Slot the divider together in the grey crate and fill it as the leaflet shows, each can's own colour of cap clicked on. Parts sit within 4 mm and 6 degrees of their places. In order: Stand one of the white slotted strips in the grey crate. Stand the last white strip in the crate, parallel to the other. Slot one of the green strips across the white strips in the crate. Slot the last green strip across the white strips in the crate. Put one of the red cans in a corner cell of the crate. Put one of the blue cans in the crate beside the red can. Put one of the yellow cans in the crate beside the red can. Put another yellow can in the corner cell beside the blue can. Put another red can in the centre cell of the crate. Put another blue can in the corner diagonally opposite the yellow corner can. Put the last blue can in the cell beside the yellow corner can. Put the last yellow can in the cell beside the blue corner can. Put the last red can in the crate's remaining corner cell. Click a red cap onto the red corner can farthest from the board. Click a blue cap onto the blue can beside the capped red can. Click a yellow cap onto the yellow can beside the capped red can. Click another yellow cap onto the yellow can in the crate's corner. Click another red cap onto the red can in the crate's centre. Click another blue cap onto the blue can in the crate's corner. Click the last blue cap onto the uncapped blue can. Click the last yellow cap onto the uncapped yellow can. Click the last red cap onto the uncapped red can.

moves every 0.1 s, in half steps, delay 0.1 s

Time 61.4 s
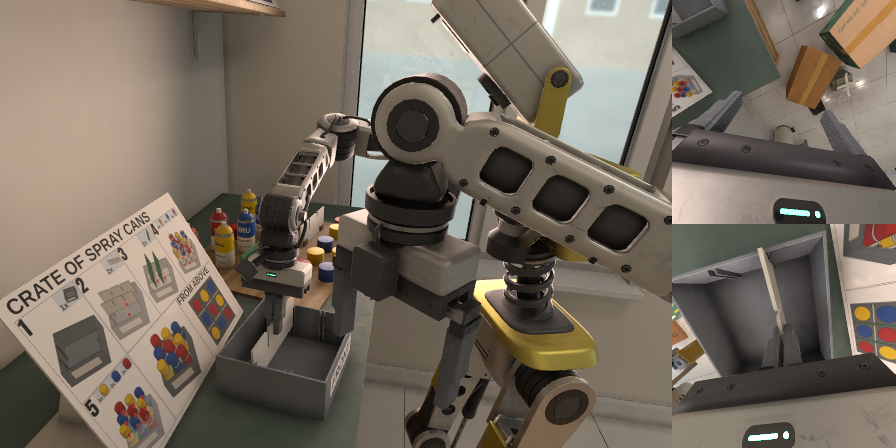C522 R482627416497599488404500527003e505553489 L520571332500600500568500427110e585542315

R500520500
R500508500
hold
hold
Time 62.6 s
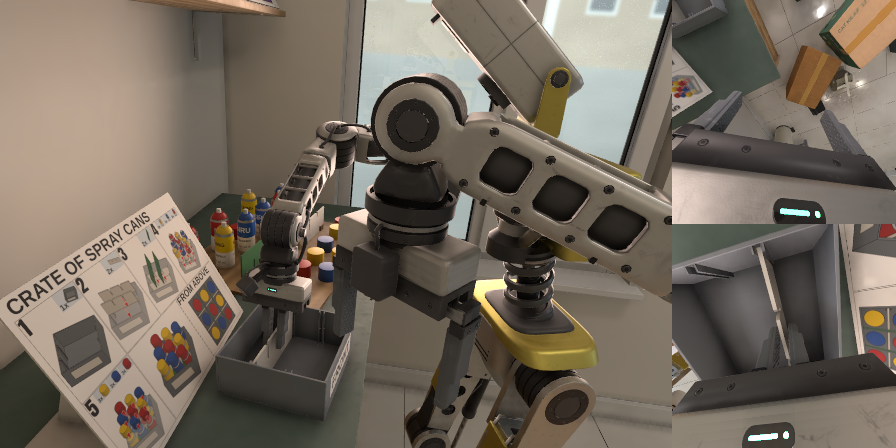C522 R482632416496599488404500527014e505556488 L520571332500600500568500427110e585542315

R506440521
R511432542500500500500
R517448568
R524474591498502499500
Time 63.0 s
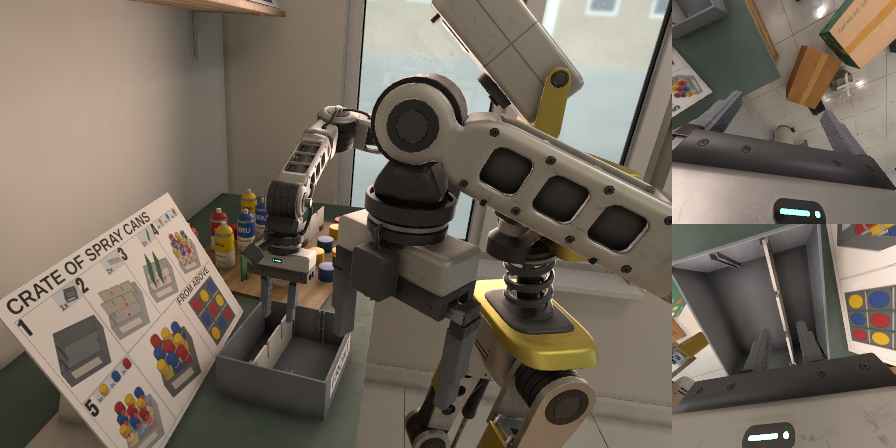C522 R484619425496599487404499526036e505547500 L520571332500600500568500427110e585542315

R525488602
R524492603e523480605
R524494603499502502500
R523496605
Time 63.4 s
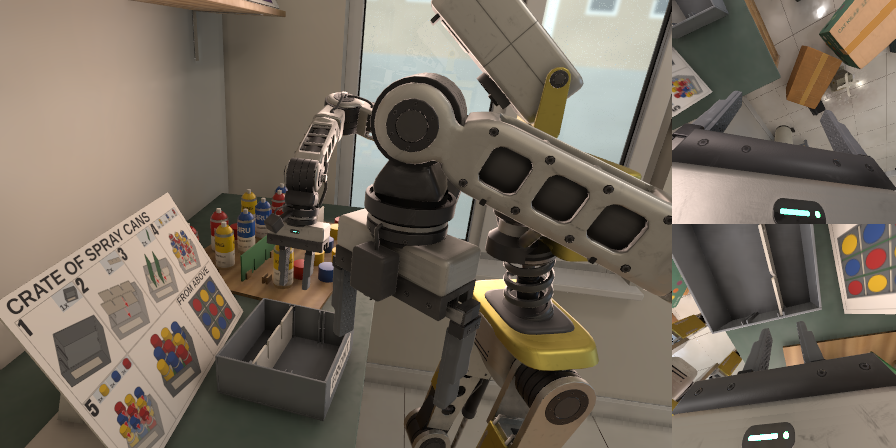C522 R490616447495599486404499528036e510543523 L520571332500600500568500427110e585542315

R518496606498500499500
R514494605498500499500
R511494606498502499500
R508494606e569502585
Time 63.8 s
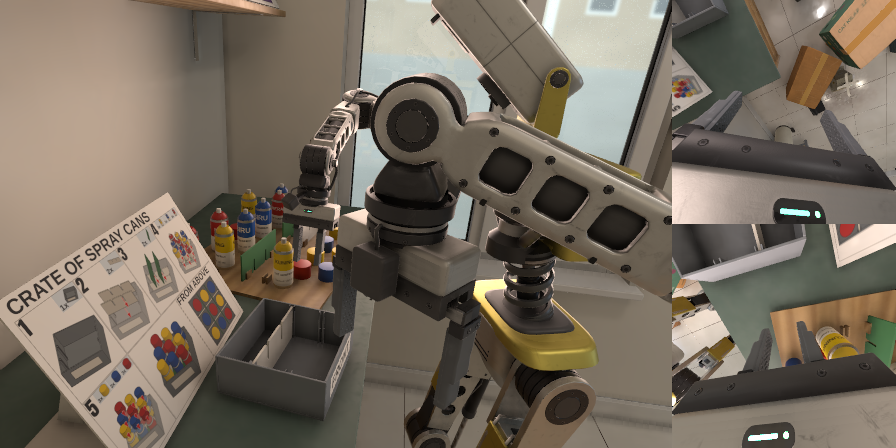C522 R493615468495599484404500528036e519543540 L520571332500600500568500427110e585542315

R506494606
R504494605500502500500
R501494605
R496492605500500500500
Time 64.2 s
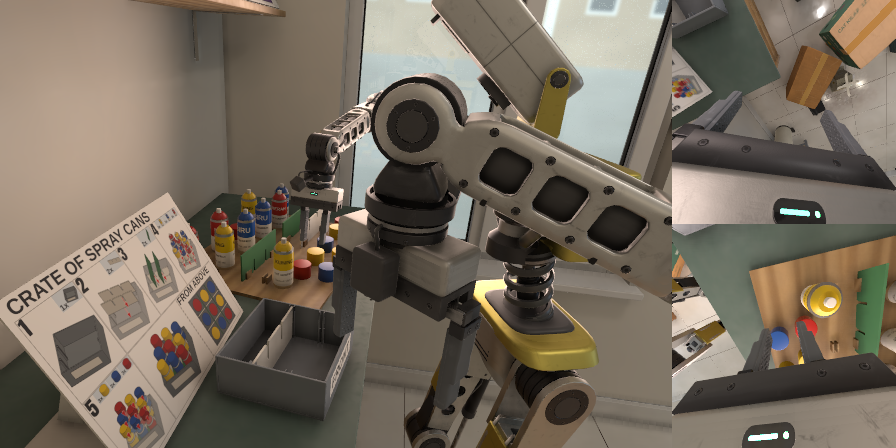C522 R495613494495598483404500530036e540547561 L520571332500600500568500427110e585542315

R493492605497500500500
R493494605
R490494606500502500500
R484494603500502500500
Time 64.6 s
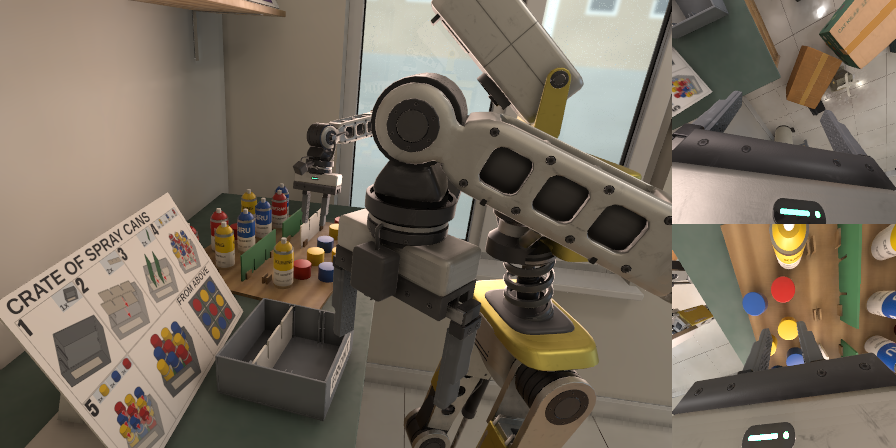C522 R493612517494598482405500530036e556552568 L520571332500600500568500427110e585542315

R481494603500502500500
R481494603
R482494599500500500500
R483494586
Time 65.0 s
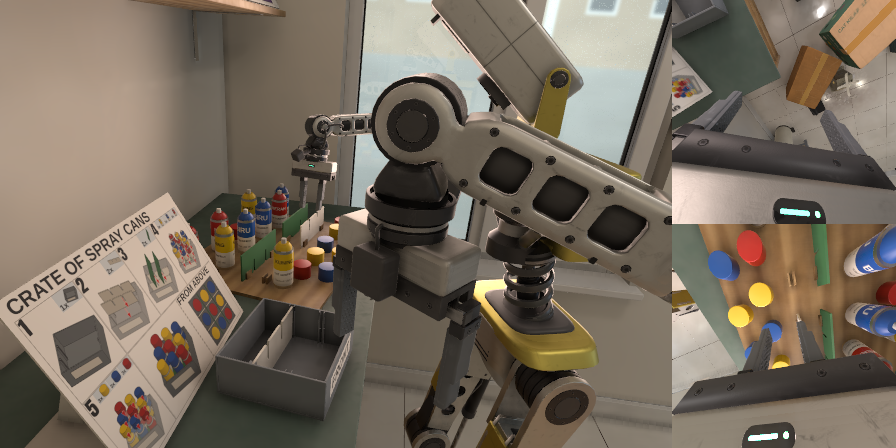C522 R490610540494598481405500531036e562554570 L520571332500600500568500427110e585542315

R487496563
R491498540
R496500520
hold
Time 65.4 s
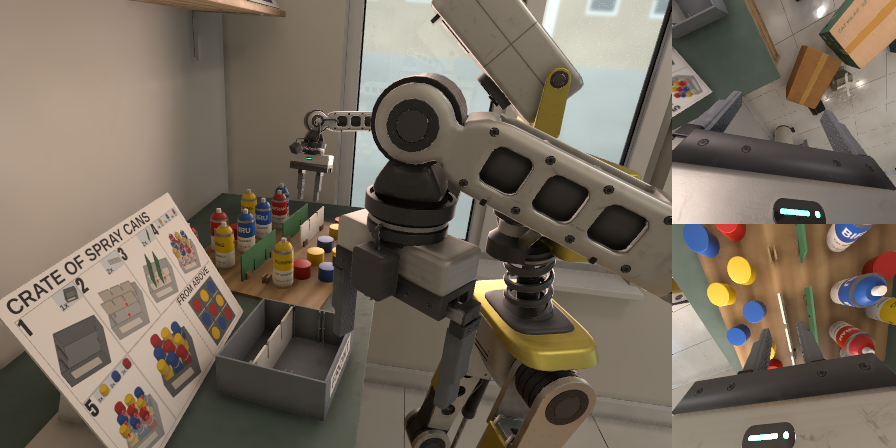C522 R488610550494598481405500531036e562554570 L520571332500600500568500427110e585542315

hold
hold
hold
R503510508500502500478
R508524518503502500500
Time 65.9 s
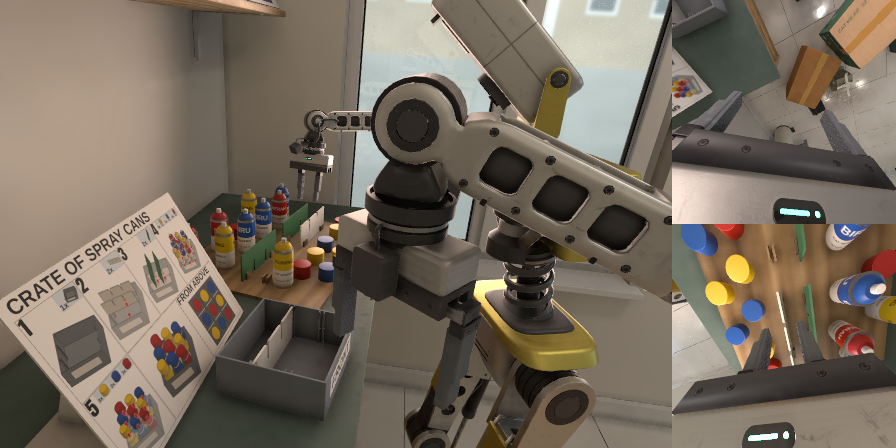C522 R488611551494598481405500531030e563554570 L520571332500600500568500427110e585542315

R515546532507502498500
R518564540510502498500
R515572532508500497500
R508566515504500498500
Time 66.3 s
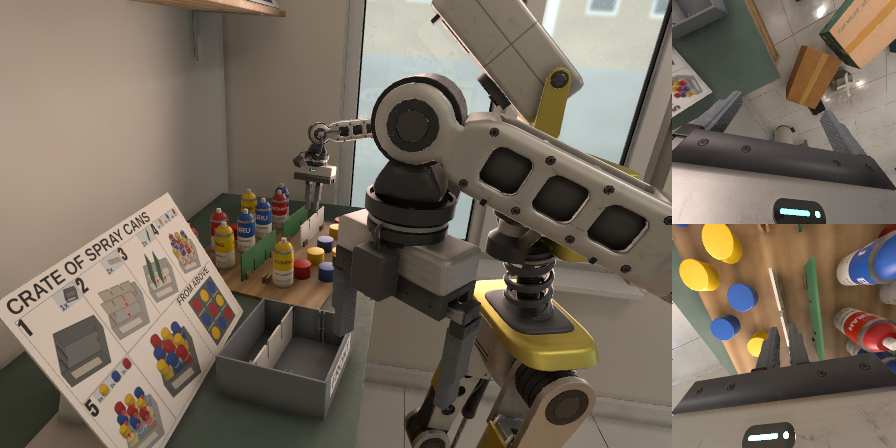C522 R491621557495599486405500532014e565555571 L520571332500600500568500427110e585542315

R502548504
R500530500
R500514500
hold
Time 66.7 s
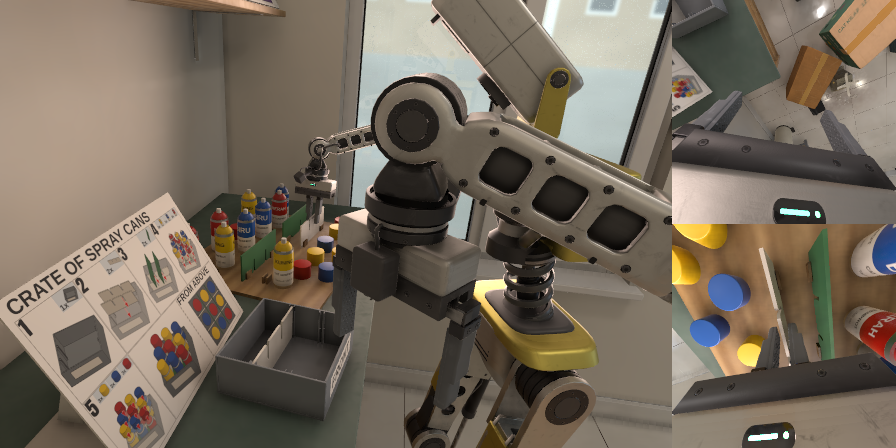C522 R492631558496599487405500532014e563556570 L520571332500600500568500427110e585542315

hold
R500498500502500501486
hold
R500500500500500500500
hold
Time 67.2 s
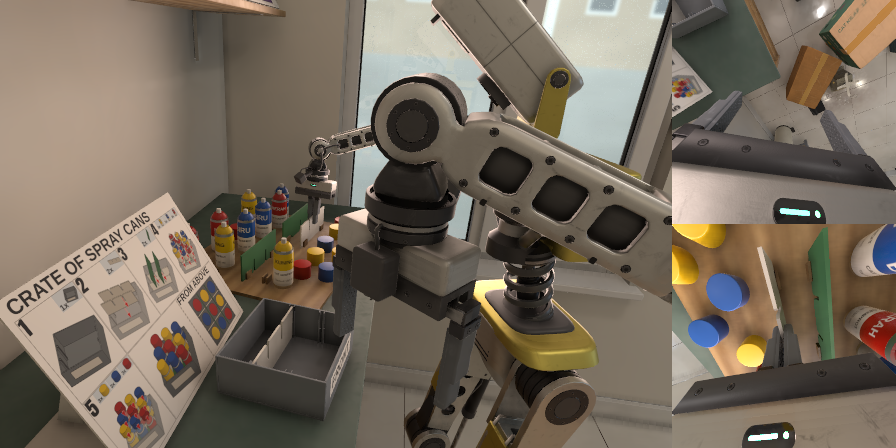C522 R492631558495599488405499532003e563556570 L520571332500600500568500427110e585542315

hold
hold
R500482500
R501460496
R505440476
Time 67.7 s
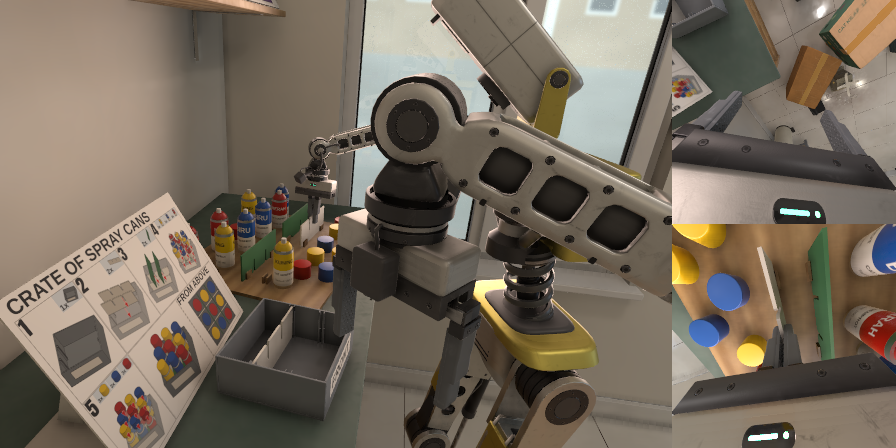C522 R492629558495599488405500532003e563556570 L519571332500600500568500427110e585542315

R512434450
R519452424
R525476405501500498500
R526488395
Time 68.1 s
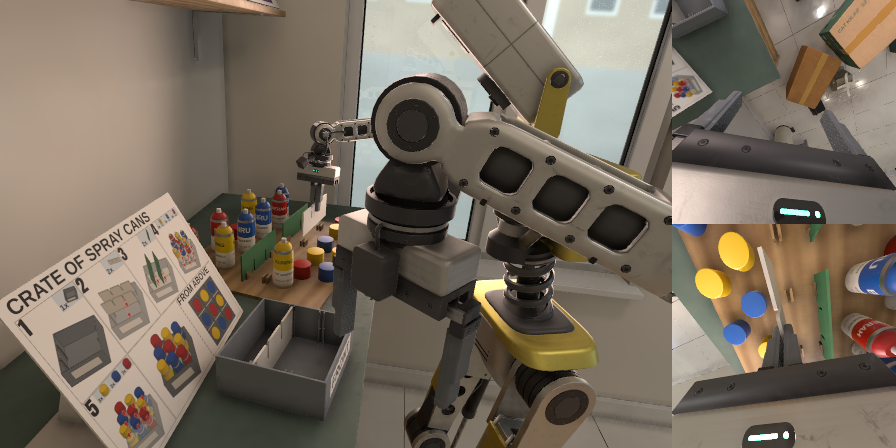C522 R495617545495599488405499532003e566555571 L520571332500600500568500427110e585542315

R525492392500498497500
R526494395
R523492395500498500500
R521492394500498500500
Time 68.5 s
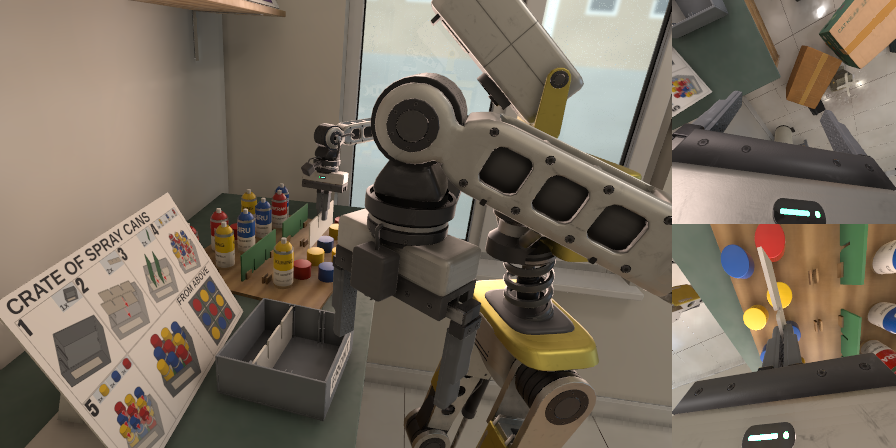C522 R499615525496599489405500531003e562555570 L520571332500600500568500427110e585542315

R520492392e433482476 Le500502500
R517492393500498500500
R513490394501498498500
R510492392
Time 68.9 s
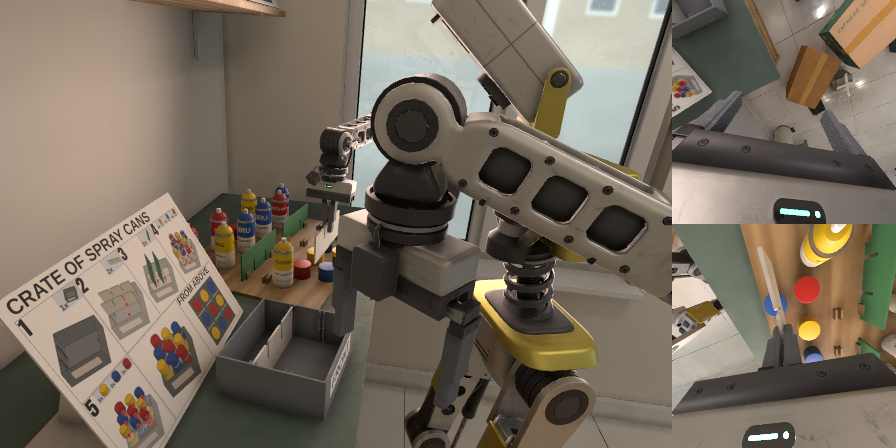C522 R504613501496599490405499530003e547551565 L520571332500600500568500427110e585542315

R507492392
R504490392500498500500e414480425
R501490392e418480412
R497492391e426480403
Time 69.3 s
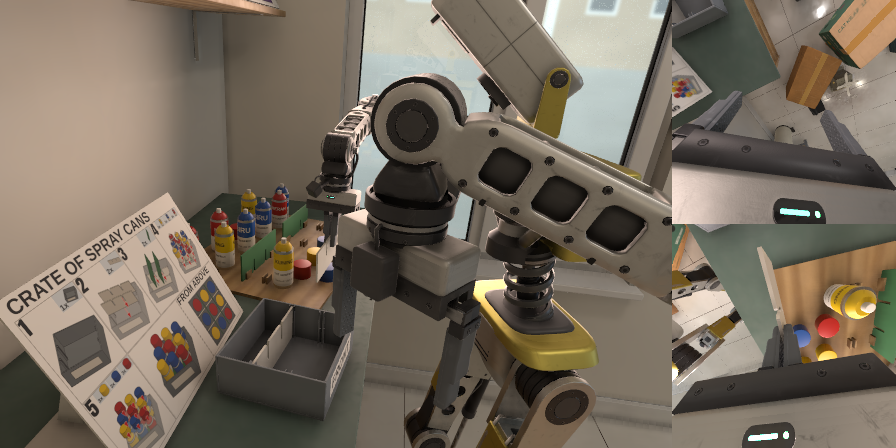C522 R505611474497600491404500529003e523546546 L520571332500600500568500427110e585542315

R494492391500498500500
R490490393
R487492393500498500500
R484492393
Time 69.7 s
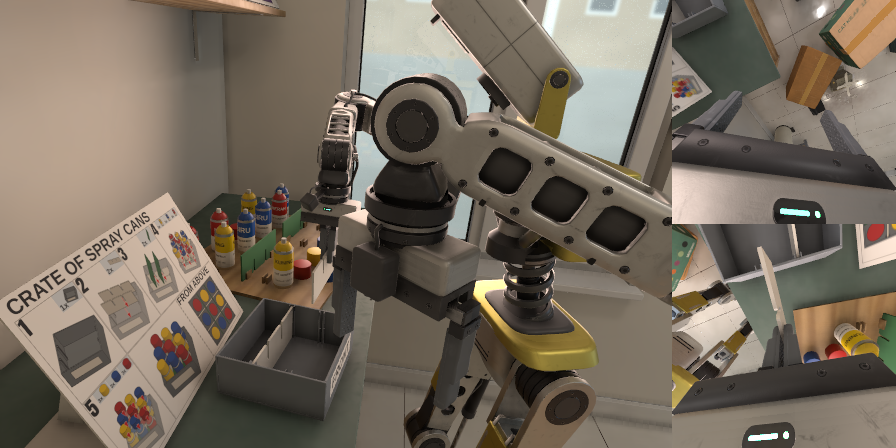C522 R503609450498600492404500528003e510544523 L520571332500600500568500427110e584542315

R482492394500500500500
R482494394500500500500
R483496395500498500500
R484502406
